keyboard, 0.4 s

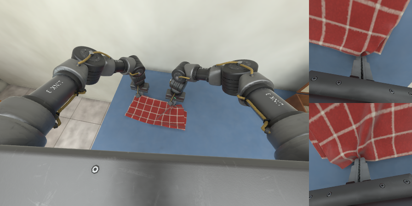R 126 728 416, 0 100 0, -97 0 25, 2. L -90 728 495, 3 99 10, -97 0 25, 2. Base. Head 3 60. Camera 754, 0 87 50, 100 0 0

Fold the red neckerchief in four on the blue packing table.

R> a4 r30 s7 i3 l1 x1 L> a5 r30 s9 i1 x1
